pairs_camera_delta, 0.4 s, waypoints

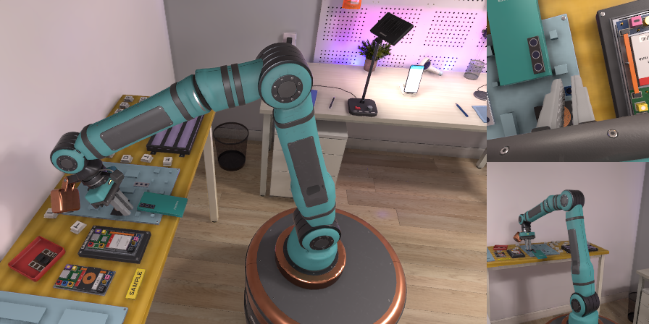R -335 135 999, 41 71 57, -14 67 -73, 10. Camera 809, 0 -74 -67

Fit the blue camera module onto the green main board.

position x=-29 y=+23 z=-60 rotation rx=+0.0 ry=+0.0 rz=-0.1 grip=-3
